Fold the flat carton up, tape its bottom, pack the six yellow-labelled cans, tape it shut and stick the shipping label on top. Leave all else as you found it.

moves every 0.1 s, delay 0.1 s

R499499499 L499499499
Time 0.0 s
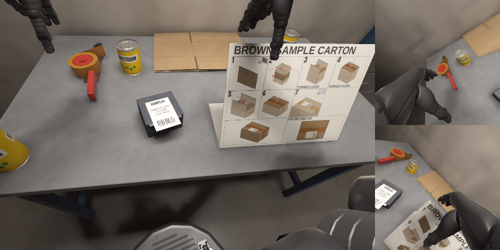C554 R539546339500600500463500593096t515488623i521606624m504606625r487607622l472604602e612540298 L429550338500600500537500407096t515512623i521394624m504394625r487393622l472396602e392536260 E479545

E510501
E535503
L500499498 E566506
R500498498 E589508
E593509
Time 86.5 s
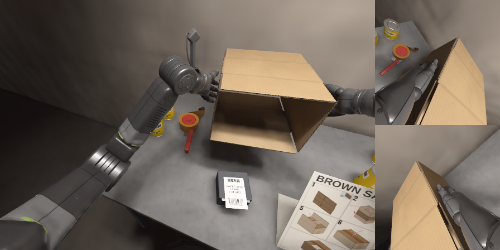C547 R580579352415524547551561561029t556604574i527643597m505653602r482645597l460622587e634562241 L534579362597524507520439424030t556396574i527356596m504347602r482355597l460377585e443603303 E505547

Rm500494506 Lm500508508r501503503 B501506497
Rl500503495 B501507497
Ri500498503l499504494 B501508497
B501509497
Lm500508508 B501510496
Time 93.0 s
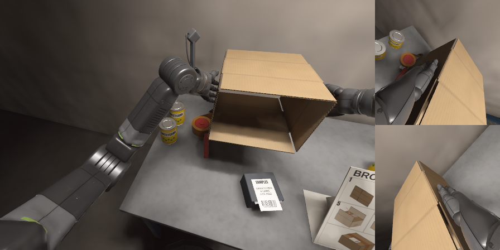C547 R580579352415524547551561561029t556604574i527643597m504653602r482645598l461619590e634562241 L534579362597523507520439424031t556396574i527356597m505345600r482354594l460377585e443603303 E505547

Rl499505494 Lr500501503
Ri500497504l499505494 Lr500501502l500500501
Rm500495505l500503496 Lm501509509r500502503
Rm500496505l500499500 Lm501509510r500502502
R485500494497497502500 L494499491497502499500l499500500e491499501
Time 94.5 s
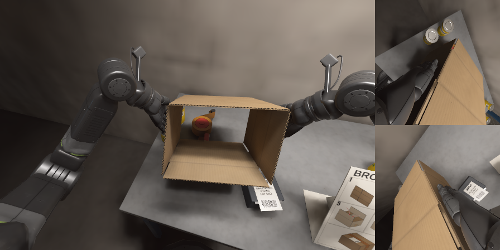C547 R540588333408535519539589524031t556604574i527645595m505654600r482645597l461621588e626569265 L494589337594534503533411470031t556396574i527356596m504345600r482354596l460377585e410603294 E505547

R468509497479495505500l499503495 L480509493479500498500m501512512l499499498e475486496
R473509501479496505500i500493507m499493508l500499500 L486509498478500498500m501512512r501505505l499499498e480483499
R476509503479497505500r500499502l499501498 L489510500478500498500e482482501
R477511503479498505500l500499501 L489511500478500497500m501512513l500499499e486485500
R476512502479498505500i499493508m499492509r500498502l499503496 L489512500479500497500m501513513e487487500
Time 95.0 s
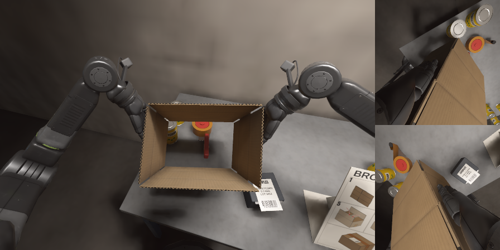C547 R529594332407537502537593493030t556604574i527644595m505655600r482646597l461620588e616571279 L483595335593537492537407504031t556396574i527356596m504346601r482354596l460378586e400594294 E505547

R476512502479498505500r500496504l499503495 L489512500479499497500e487485500
R476514502478498505500 L489514500479498497500i500502502m501512512r500505505l500498497e490489500
R476515503478499505500i500492508m500491509r500499501 L489514500478498496500m500513512r500505505e492490499
R476517502479499505500i500492508l500502497 L489516499478498496500e493490500
R477522501481500505500i500492509m500491509r501499501l500499501 L491522499481497497500r500505506l499499498e495494499
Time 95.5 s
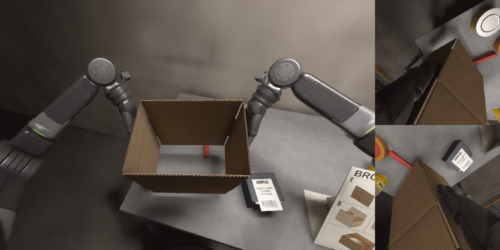C547 R522600333407535487537586464030t556604574i527644596m504654601r482645598l460621587e606574288 L476602335592534482538414534030t556396574i527357596m505346601r483355597l460377585e396588294 E505547

R480534500486500505500 L495533499486497497500m500513513r500506506l499499498e500507496
R485538499491501505500l500502497 L500538499491498496500i500502502r500505506e503514494
R490536498r500499501 L505535498
R495524498i499493507l499504495 L504524498
R502514498m499491510l499503496 L499513498i499502503
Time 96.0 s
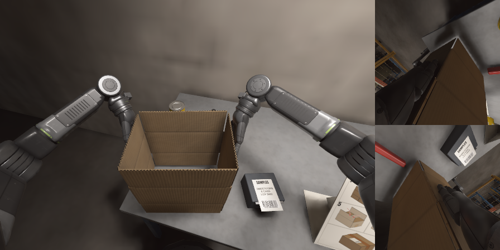C547 R517617334407531478538576447030t556604574i527644596m505654601r483645598l461620588e596582292 L471619335592529475538424552030t556396574i527357596m504346602r482355597l460378587e396589293 E505547

R510505498 L491505499m501513512
R517501498i499493507l500499501 L484501500i500500501r501503503
R517498499m500493507r500501499 L482499500i500499498m503509508r501498498
R512498499i500501499m500498502l500502497 Li500498498m501506505r500496495
Ri501506494m500504495 L496498499m500493494r500496495
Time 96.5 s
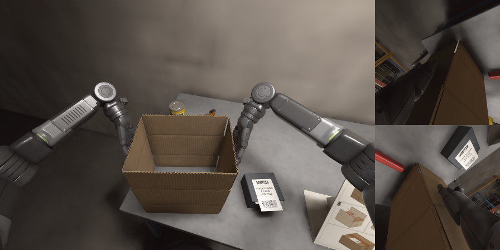C547 R522619334406528479535577447022t556604574i526637604m504645611r483644598l461619590e599583290 L466621335593527477536423553023t556396574i526358599m505359614r483360602l460378587e393589291 E505547

Ri501506493m500508491 Li500499499m499490491
Ri500504495 Lm499490491
Ri500502498m501505495 Lm499493492
hold
R501500499
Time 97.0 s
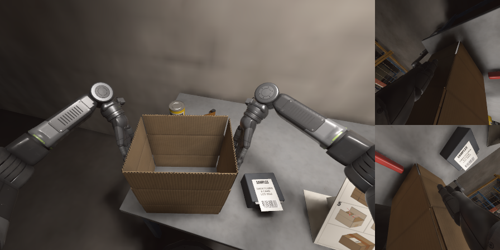C547 R523619334406527480534578447029t556604574i527643597m504653602r483645598l461620589e600583289 L464621335594526477535423553029t556396574i526356597m504350605r483356598l460378587e392589290 E505547

R502500499 L501499499
hold
hold
L501499499
hold
hold
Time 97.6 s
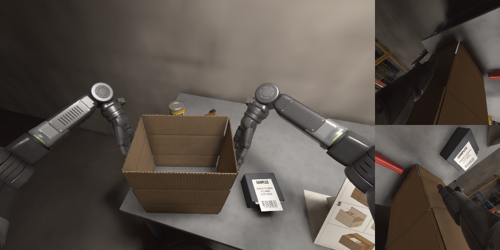C547 R523619334406527480534578447030t556604574i527644597m505654602r482645598l461620589e600583289 L465621335594526477535423553030t556396574i526356597m504347602r483356598l460378586e392589290 E505547

B495499502
B482496505
R501498497 B467493509
Ll500499498 B453490513
Ll500498497 B445488516
Ll500498498 B441487516
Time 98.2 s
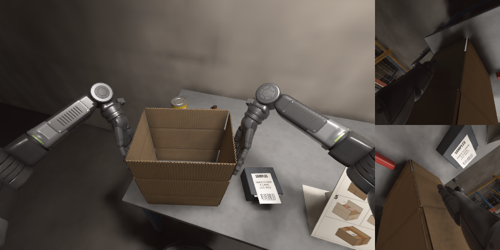C547 R524619332406527480534578447030t556604574i527644597m505654602r483645598l461620589e602583284 L465621334594526477535423553030t556396574i526356597m504347602r483356598l460378587e392589284 E505547

B445488515
Ll499498497 B453489513
Ll500498497 B467492510
B483496505
Ll500499498
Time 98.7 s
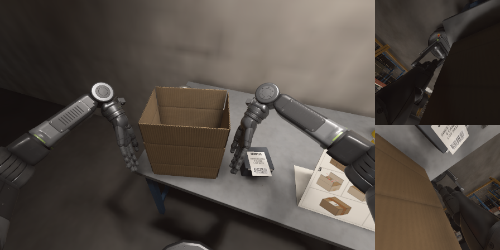C546 R524619335406527480534578447030t556604574i527644597m505654602r483645598l461620589e600583291 L465620336594527478535422553030t556396574i526356597m504347602r483356598l460377586e392590292 E505547

hold
hold
Ll499498498
Ll499498497
Ll500499498
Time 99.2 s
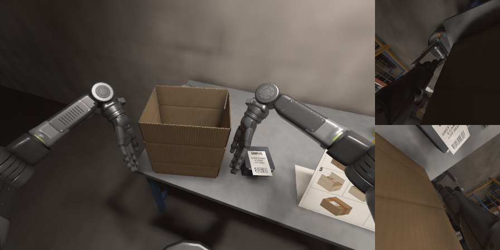C547 R524619333406527480534578447030t556604574i527644597m505654602r483645598l461620589e601583288 L465621335594526477535423553030t556396574i526356597m504347602r483356598l460377586e392589289 E505547

Ll500499499
Ll500501500
Ll500501501
hold
hold
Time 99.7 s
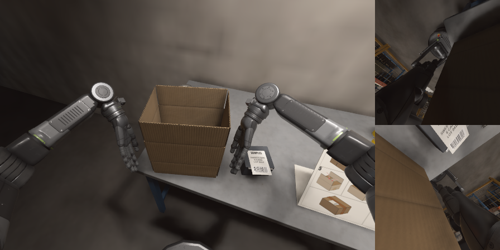C547 R524619334406527480534578447030t556604574i527644597m505654602r483645598l461620589e600583289 L465621335594526477535423553030t556396574i526356597m504347602r483356598l460378585e392589290 E505547

R503487504506501500500 L500487506506501500500
R506472513513503499500 L499470518514502500500
R509460520519504498500 L498457527519502499500
R509457522521505498500 L498454529521502500500
R508458522521504498500 L499456529521502500500
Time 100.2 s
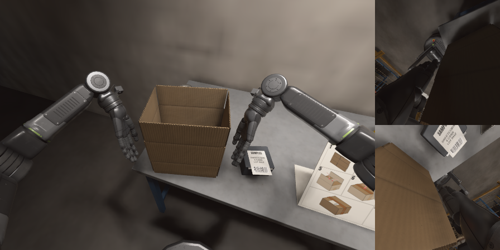C547 R526609340406531489533585460030t556604574i527644597m505654602r483645598l461620589e605577288 L464610343593530480535414538030t556396574i526356597m504347602r483356597l460378585e392584294 E505547

R507459522520503497500 L500456529521502501500
R504461523520503495500 L502460527521502502500
R501464523519502494500 L504462526521502504500
R498466524519501492500 L507465525521501505500
R495469524518500490500 L510468524520500506500
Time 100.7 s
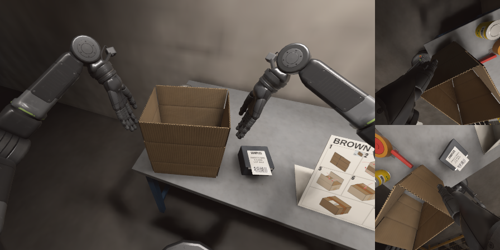C547 R528592351408538504537592486030t556604574i527644597m505654602r483645598l461620589e606569289 L464592356592538488539408507030t556396574i526356597m504347602r483356597l460378585e394576298 E505547

R484474519516500491500 L520474515517500505500
R470480512513500494500e482485515 L533480505514500504500
R459491504509500497500e480490515 L542492496509499502500
R456501501506501499500 L544501493506499500500
R458513500504501500500 L541513492
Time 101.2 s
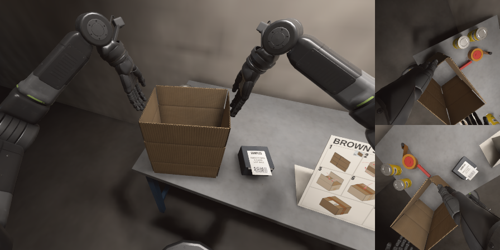C547 R516582360413547514548587509030t556604574i527644596m505654601r483645597l461620588e597561297 L478582363588547499546413482030t556396574i526356597m504347601r483355597l460378585e402572305 E505547

R461520501 L539520494502500499500m500500501r500501502
R468530501m499497503 L533530495r500501502e513514503
R477537501m498497504 L524537497r500501502
R488541500m497496505 L512541499m500503504
R497542499m497496504 L504543499
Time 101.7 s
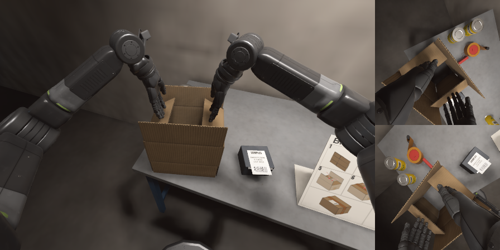C547 R501592361414548516550586512030t556604574i527644597m506655600r483645597l461620588e589565302 L492592361588548501547414480031t556396574i526356597m504345600r483355598l460378585e407576308 E505547

R504540498m497497503 L496540499r500500499
R510537497m497497503 L490536500m501501501r500500499
R515531497m498499501 L485531500m500501500
R519526497 L482525500m500501500
R521520497m499502498e514507490 L480520501m499498498
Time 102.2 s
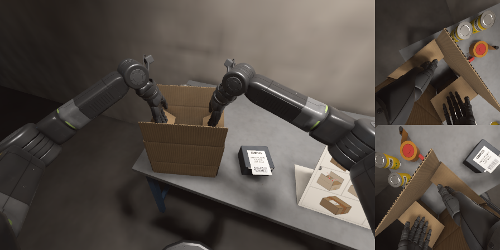C547 R504610360413547516549587512027t556604574i527644597m504649606r483644599l461621588e592575297 L490610361588547500546413480028t556396574i526356597m505351606r483356597l460378585e404585302 E505547

R522517497 L479516501m499498498
R516511497m500503497r499502497 L484511501m499497497
R510507498m500504496r499503497 L490506500m499496495
Rm500505495 Lr499498498
Rm500505494r499503497 Lm499494494
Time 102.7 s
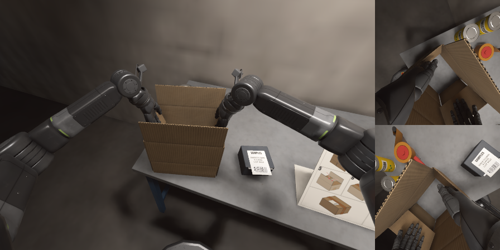C547 R509616360413546516548587512028t556604574i527644597m503651605r482645598l461621588e595577295 L484616362589546500545413480028t556396574i526356597m505351606r483356598l460378585e401587299 E505547

Lm499494493r499499500
Rm501504495r500500499 Lm499494493r500499500
Rm501505494r500500499 Lm499499498
R502499499m501505494r500499501 L500498499m499496494
R494493500 L509492498r501503503
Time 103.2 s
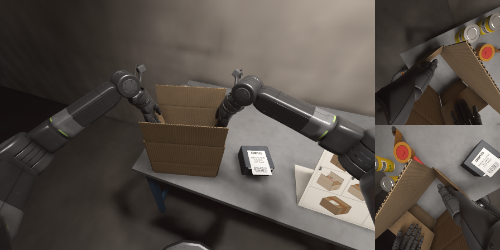C547 R509616360413546516548587511030t556604574i527644597m504653602r482645598l461621588e596577295 L484616362589546500545413480029t556396574i526357598m504348604r482355598l460378585e401587299 E505547

R485484501 L518483497m500495492
R480474501 L522473497r500500499
R481466500m500503496 L520466497m501495492r500501500
R485458500 L515458497m500495492r499495494
R491451500 L510451498m500500498e509476514
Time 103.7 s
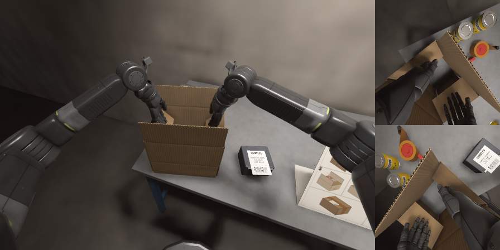C547 R502607360413546516548587511031t556604574i527644597m505655600r482645597l461621588e590573298 L491607361589546501546413481030t556396574i527356597m504347603r483360603l460378585e406584303 E505547

R497445499m500498502 L504445498m500499498e506472513
R501444497501497499500m500497504 L500444499501503500500m500500499e506470512
R504448493502491497500m500497504 L496448498502510502500m501500500
R506457489504485495500 L493456499504517503500r500501500
R508476485506479493500 L491473499505524505500m500500499
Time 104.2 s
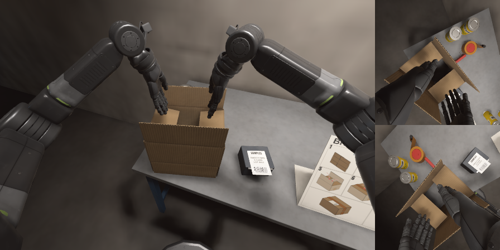C547 R501581359413549511550585516030t556604574i527644597m505654601r482645597l461621588e588559302 L492580361588548495545414475029t556396574i526356597m504349605r482358601l460378585e410569310 E505547

R508491483508474492500 L490488499506528505500m500500499
R508499481508472491500e505493498 L491497498507530506500r500495494
R507500480508472491500e505492498 L491498498507530506500m500496495
R507500480508473490500 L491497498507530506500
R507501480508473491500 L491498497507530506500e508486505
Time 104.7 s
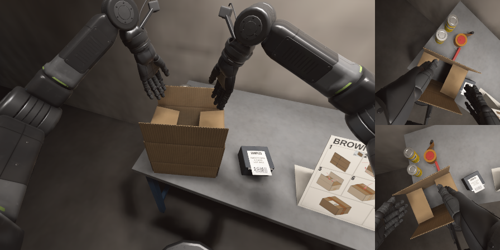C547 R504577350421559485548575545030t556604574i527644597m505654602r482645597l461621588e590555301 L487576359574557464536421450028t556396574i526356597m505352608r483359603l460378585e412564312 E505547

R507499480508472490500 L492497497507531506500e505479503
R507500479508472490500 L491498497507531506500e505478503
R506499479508472490500 L492497497507530506500e505478502
R506501479507472491500 L491498496508530506500e505483502
R506500479507472491500 L492497495508530506500e505483502
